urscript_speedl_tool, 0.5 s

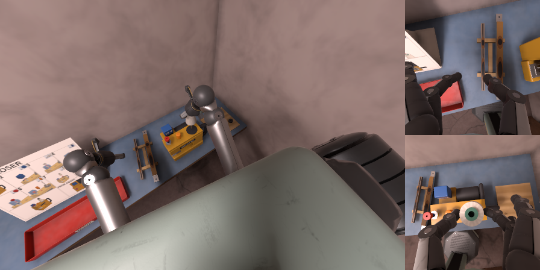R -61 529 453, -28 86 42, 83 0 56, 41, tips 0 -31 145, 23 78 145, 0 28 146, -23 78 145. L -437 640 251, -13 91 39, 95 0 32, 40, tips 0 30 145, 23 -102 129, 0 -28 146, -23 -103 129. Base. Camera 843, 0 85 52, 100 0 0

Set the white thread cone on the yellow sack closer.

speedl(in_tool([-0.046, 0.000, 0.079, 0.00, 0.00, 0.00]), a=5) # right
rq_move(203) # right
set_thumb([0.000, 0.000, 0.000]) # right
set_index([0.000, 0.000, 0.000]) # right
set_middle([0.000, 0.000, 0.000]) # right
set_ring([0.000, 0.000, 0.000]) # right
speedl(in_tool([0.000, 0.000, 0.000, 0.00, 0.00, 0.00]), a=5) # left
rq_move(173) # left
set_thumb([0.000, 0.000, 0.000]) # left
set_index([0.000, 0.000, 0.000]) # left
set_middle([0.000, 0.000, 0.000]) # left
set_ring([0.000, 0.000, 0.000]) # left
set_base([0.000, 0.000, 0.000])
